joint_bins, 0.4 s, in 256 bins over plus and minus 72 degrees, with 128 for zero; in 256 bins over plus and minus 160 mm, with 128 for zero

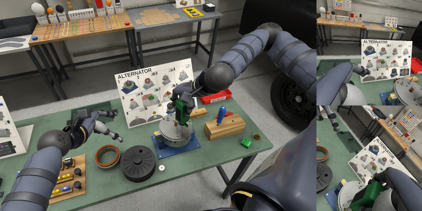R joints 94 25 -87 128 59 -96 98, 428 -14 318, 0 2 -100, 100 5 0, 35, tips 16 20 124, 20 71 125, 3 71 125, -13 68 121, -28 68 109. L joints 81 72 -88 105 120 -37 15, 521 209 302, -18 -68 -71, -97 26 0, 96, tips 15 12 123, 24 -102 126, 6 -106 125, -10 -40 66, -21 -39 60. Torso joints 837. Base. Camera 102 305 804, 58 -39 -71, -59 -80 -4

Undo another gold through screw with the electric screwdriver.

128 128 128 128 128 128 128 56 128 128 128 128 128 128 128 128 128 128 128 128 128 128 128 128 128 128 128 128 128 128 255 128 128 128 128 128 128 128 128 128 128 128 128 128 128 128 128 128 128 128
